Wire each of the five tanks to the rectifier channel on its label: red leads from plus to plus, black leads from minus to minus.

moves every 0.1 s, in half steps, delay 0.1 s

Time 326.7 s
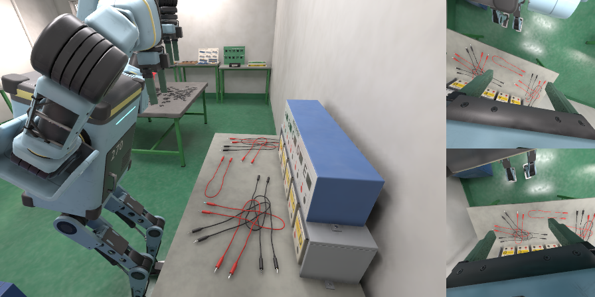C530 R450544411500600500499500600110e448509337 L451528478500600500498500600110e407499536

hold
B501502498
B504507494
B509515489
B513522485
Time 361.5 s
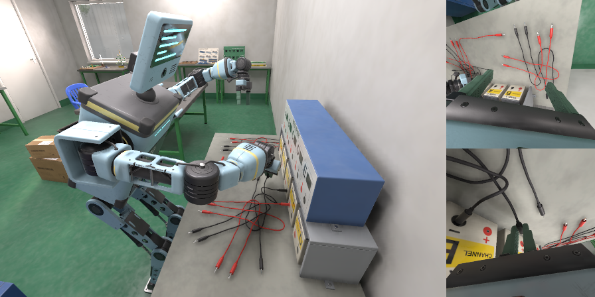C530 R550646440530586541419501558010e483590363 L527596540499594467549530582110e459566584

R468466388501568502500
R465488382500570503500
R464502378498572501500e457480431
R464524375498574501500e458494439
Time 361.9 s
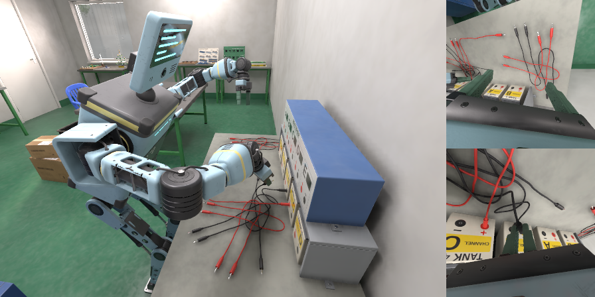C530 R543640415547586521458500591010e474581343 L527596539499594467549530582110e459566584

R470538378501572502500e461512449
R498552399501560502500e478526471
R531554426500546500500e500528500
R540540458498526501500
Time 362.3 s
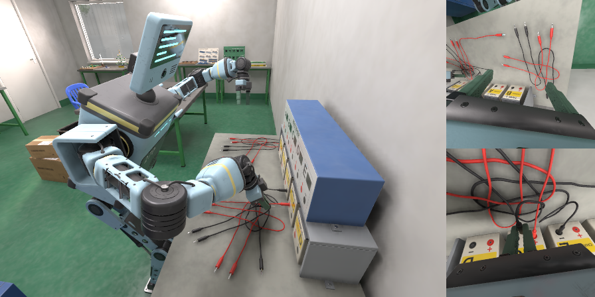C530 R540649390551586497506499600010e467582332 L527596539499594467549529582110e459567584

R538514483
R525504495500502500500
R510500499
R503500500
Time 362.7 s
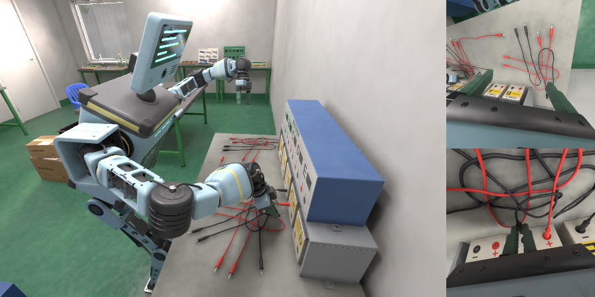C530 R547652386551586493514500599010e469586335 L527596539499594467549530582110e459567584

hold
hold
hold
hold
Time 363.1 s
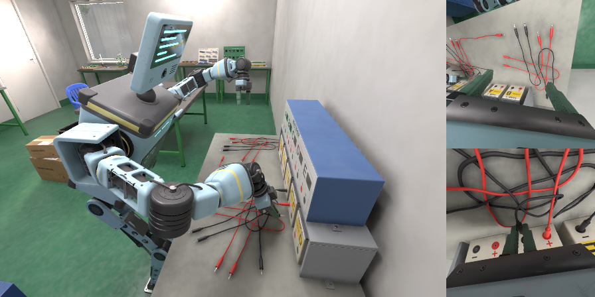C530 R547652386551586493514500599010e469586335 L527596539499594467549530582110e459567584

R517498499499500496500
R534496497498498491500
R531498497
R523500496500500497500
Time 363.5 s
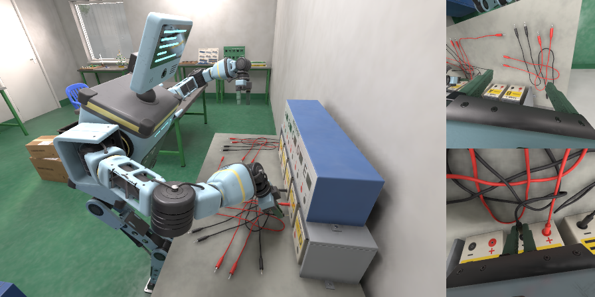C530 R551652386554584492513500599010e470586336 L527596539499594467549530582110e459567584

R521500497
R521500497
R523500496
R527500495e509496513
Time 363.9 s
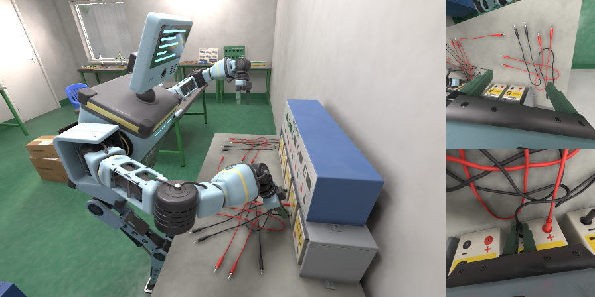C530 R555652385554584493514500599010e471587338 L527596539499594467549529582110e459567584

R533500495e511496517
R537500494
R533500495
hold
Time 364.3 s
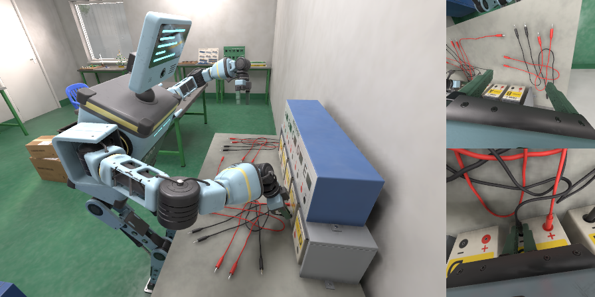C530 R557652385552585493514500599011e473586341 L527596539499594467549529582110e459566584

hold
hold
R516500497
R504500499
R503500500
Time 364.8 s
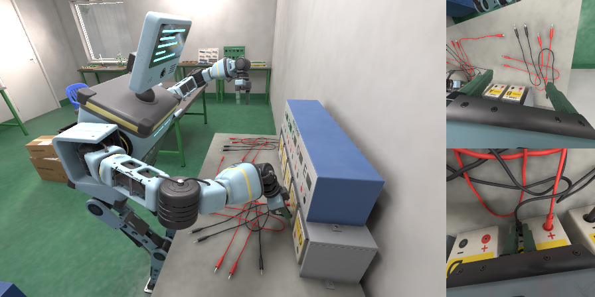C530 R557652385552585492514500599010e473586341 L527596539499594467549529582110e459566584

R500500500499500496517
hold
hold
R498500501
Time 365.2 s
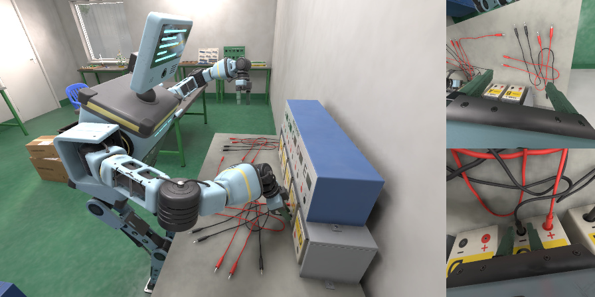C530 R558652385554584492514500599027e472587340 L527596540499594467549530582110e459566584

R496496501
R484476500500506500500
R468456496500516500500
R445448479500536500500e486466480
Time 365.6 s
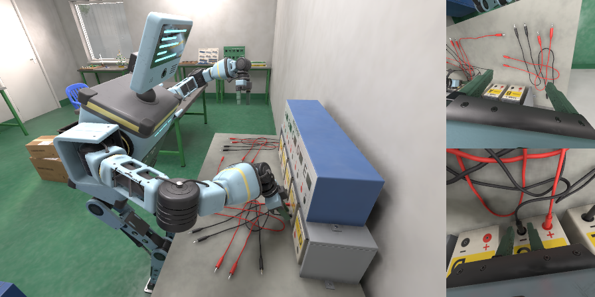C530 R556650385554584491516500599027e472586339 L527596539499594467549530582110e459566584

R432454458501556502500e485470479
R434474441501568502500e486482483
R437496433500572503500e490494488
R442502432500574503500
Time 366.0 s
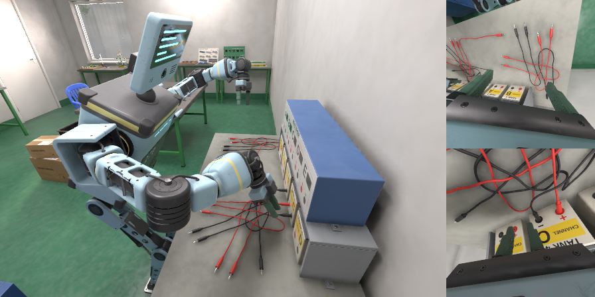C530 R544641379549584476545499589027e468580334 L527597539498594467549530582110e459566584

R437506433500574503500
R437500433501574502500
R436504434501574502500e484504482
R437504435501572502500e484504482
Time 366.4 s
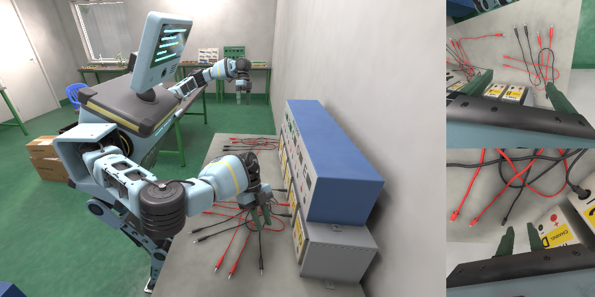C530 R529641362525585453589500545027e466581331 L527596539499594467549530582110e459566584

R438502440504572502500e478508477
R438502440506574500500e472508474
R438504443503572500500e472498474
R444516450503564500500e475496477
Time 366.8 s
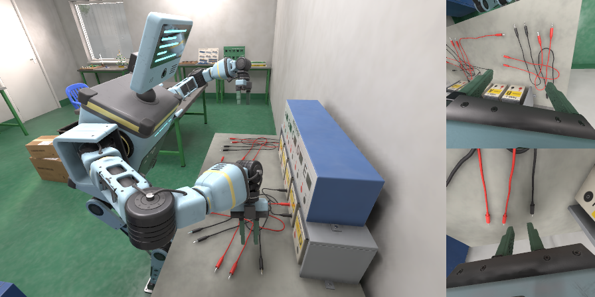C530 R515641349496586449600499491027e460583326 L527596539499594467549530582110e459566584

R458524463503552500500e475502480
R475526477500532500500
R489526491498514501500
R497516497498504501500
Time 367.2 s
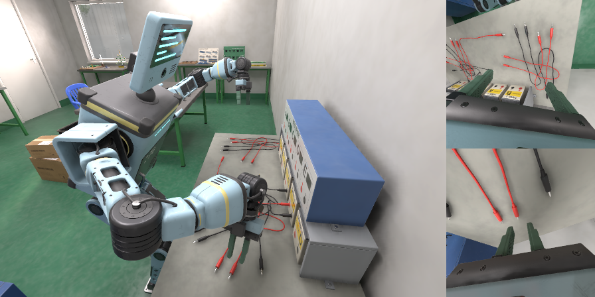C530 R505646340477587456589500454027e456583322 L527596539499594467549529582110e459566584

R500506500498502501500
R500502500498500501500
hold
hold
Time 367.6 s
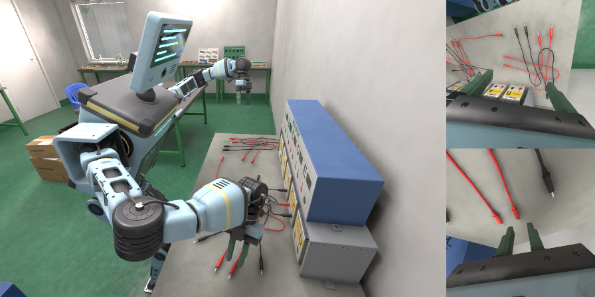C530 R505648340475586455587500451027e456584322 L527596539499594467549530582110e459566584

R497522503
R491546505497498500500
R493550504
R498542501
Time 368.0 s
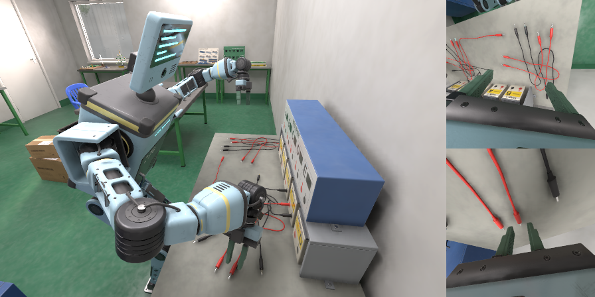C530 R504653340475585454588500452027e456587322 L527596539499594467549530582110e459566584

R500524500
hold
hold
R500504500502500499472
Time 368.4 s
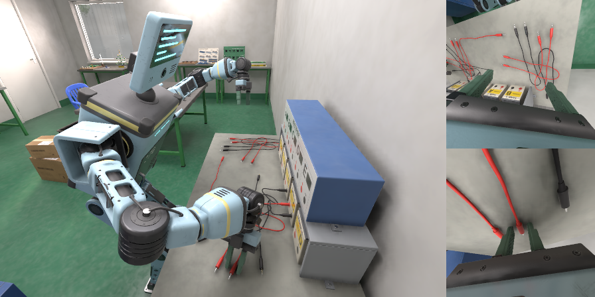C530 R504658340476585454588499452027e457589323 L527596539499594467549530582110e459566584

hold
R500504500500500500500
hold
hold
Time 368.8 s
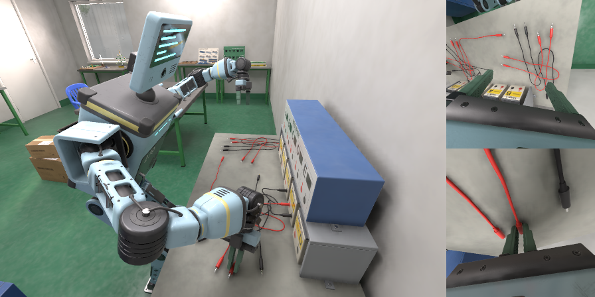C530 R503658340475585454588500452011e457589323 L527596540499594467549530582110e459566584

R502504499
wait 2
R504476502500494500500
R508446512502484499500e499468496
R518424540502468499500
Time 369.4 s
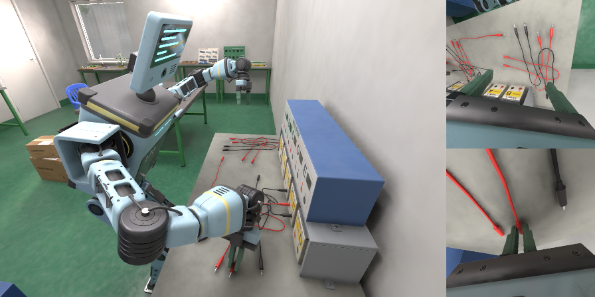C530 R504655341477586453590499456010e457589323 L527596539499594467549530582110e459566584

R530422572500452500500
R543440600500440500500
R549466613498434501500e555476558
R552484619498432501500e557478567
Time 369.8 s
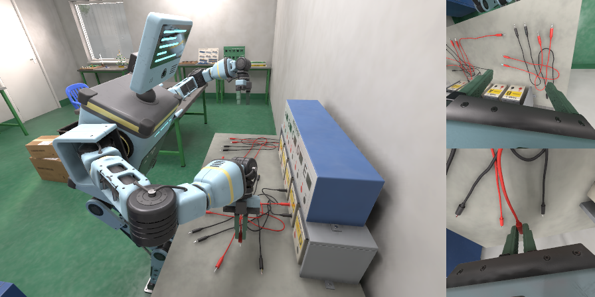C530 R510641355494586449599499487010e462581328 L527596539499594467549529582110e459567584

R553494623500432500500
R550502626500430500500
R551500627500430500500e543496569
R551502627500432500500e537490568
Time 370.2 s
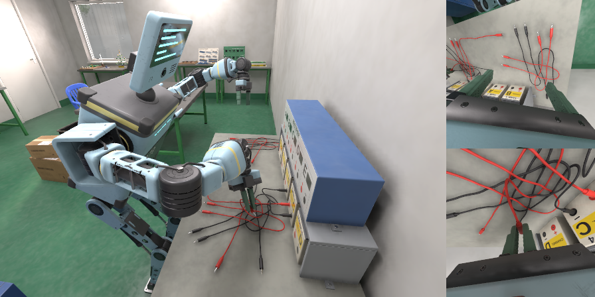C530 R523639386523585453589501545010e474578343 L527596539499594467549529582110e459566584

R551502627502430499500e533498569
R549508629503430500500e527504566
R548520627501432502500e523510564
R551532622502434499500e521522564
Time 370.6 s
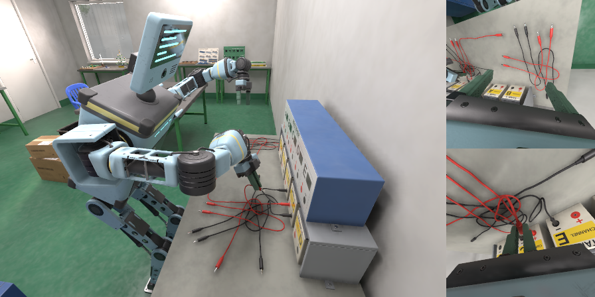C530 R534641414543586471554501584010e482578359 L527596539499594467549529582110e459567584

R554546609502440499500e515532558
R561550571502456499500e512534551
R567542532502472499500e506530535
R552526508e501520517
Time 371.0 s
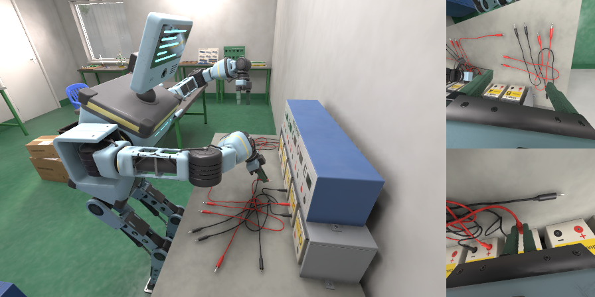C530 R547650435551585490517501598010e485584372 L527596540499594467549529582110e459567584

R531510497
R515502495500500500500
R507500496
hold
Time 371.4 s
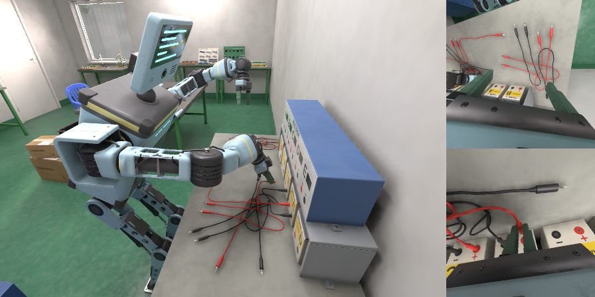C530 R553652435551585492513501599010e486586376 L527596539499594467549530582110e459567584

hold
hold
hold
R517498496502502499500
R533496493502502496500
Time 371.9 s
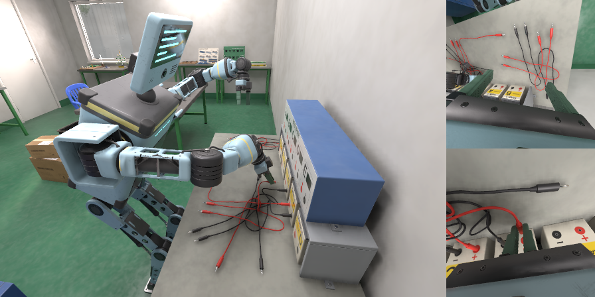C530 R553652435551585492514501599010e486587376 L527596539499594467549530582110e459567584

R533498495502500496500
R526500496
R521500497
R523500496
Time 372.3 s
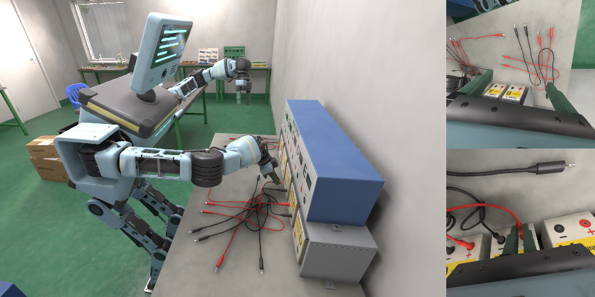C530 R560652434553585493514500599011e486588377 L527596539499594467549530582110e459567584

R525500495
R529500494
R533500493
R538502492
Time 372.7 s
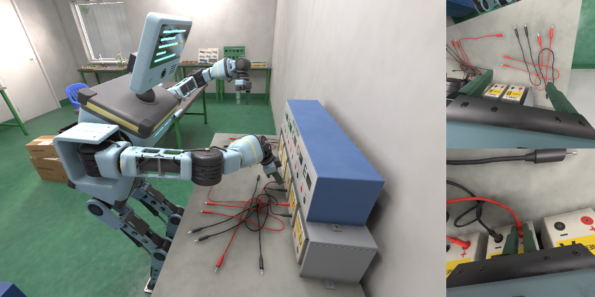C530 R563652433551586493514500599011e486589380 L527596539499594467549529582110e459567584

R533502493
hold
hold
hold
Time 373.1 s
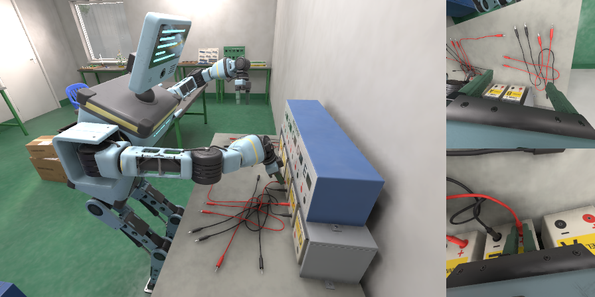C530 R564652433550586493514500599010e486589382 L526596539499594467549529582110e459567584

hold
R516502494e500492497
R507502496
R503502497
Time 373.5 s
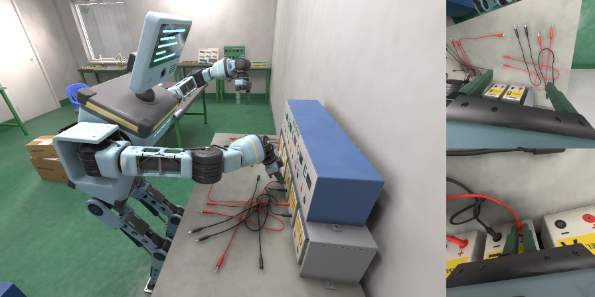C530 R564652433551586493514500599010e486588382 L527596539499594467549529582110e459566584

R500502497499500496517
R500500497500500497500
hold
hold
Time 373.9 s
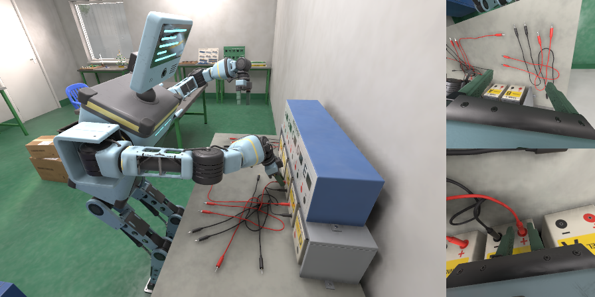C530 R564652433553585493514499599027e486588380 L527596539499594467549530582110e459566584

R497496503
R483476504500494500500
R468456509500484500500
R457448518500462500500
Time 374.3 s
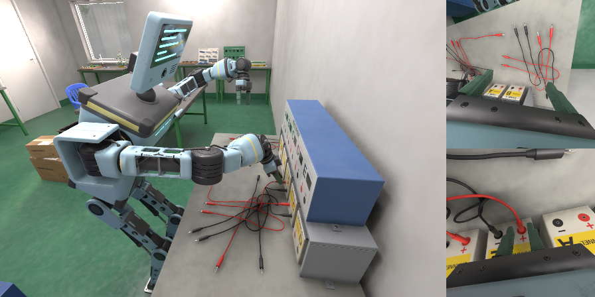C530 R562648434553584495511499599027e486587378 L527596540499594467549530582110e459566584

R452454527500442500500e490470442
R458476534500432500500e491484452
R465496536498428501500e491500465
R467502536500426503500e494510474
